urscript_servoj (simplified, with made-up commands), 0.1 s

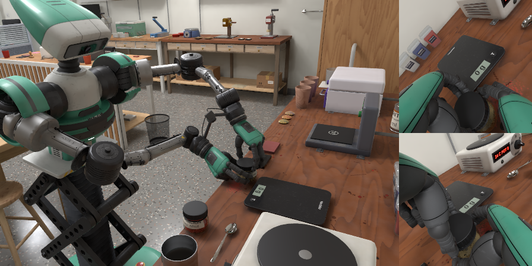R joints 70 -8 -89 71 -2 -86 163, 588 171 24, 70 47 -54, 55 -84 -1, 59, tips 13 13 124, 24 87 126, 5 88 126, -10 43 56, -22 42 51. L joints 103 51 -102 96 72 -49 35, 598 172 58, -1 -1 -100, -95 33 0, 53, tips 5 -10 124, 25 -79 125, 7 -78 124, -10 -41 57, -21 -40 52. Torso joints 233. Camera 907 -681 564, -45 80 -40, 88 48 -5
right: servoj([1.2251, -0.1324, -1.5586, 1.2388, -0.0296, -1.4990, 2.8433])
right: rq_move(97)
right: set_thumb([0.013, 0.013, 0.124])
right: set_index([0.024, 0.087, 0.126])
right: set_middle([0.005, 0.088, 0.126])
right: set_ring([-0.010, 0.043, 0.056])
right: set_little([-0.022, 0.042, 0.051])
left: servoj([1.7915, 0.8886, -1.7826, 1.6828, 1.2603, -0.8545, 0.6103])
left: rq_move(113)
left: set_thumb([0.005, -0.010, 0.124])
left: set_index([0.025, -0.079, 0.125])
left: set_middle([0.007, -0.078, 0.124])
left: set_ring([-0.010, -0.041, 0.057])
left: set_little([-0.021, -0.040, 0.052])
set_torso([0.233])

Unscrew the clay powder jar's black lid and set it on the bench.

right: servoj([1.2240, -0.1484, -1.5605, 1.2228, -0.0356, -1.5178, 2.8499])
right: rq_move(137)
right: set_thumb([0.021, 0.059, 0.108])
right: set_index([0.022, 0.061, 0.122])
right: set_middle([0.005, 0.060, 0.118])
right: set_ring([-0.011, 0.043, 0.056])
right: set_little([-0.021, 0.041, 0.052])
left: servoj([1.7988, 0.7860, -1.7886, 1.7166, 1.0016, -1.1534, 1.2576])
left: rq_move(149)
left: set_thumb([0.027, -0.037, 0.120])
left: set_index([0.021, -0.070, 0.124])
left: set_middle([0.005, -0.068, 0.122])
left: set_ring([-0.011, -0.042, 0.055])
left: set_little([-0.021, -0.041, 0.051])
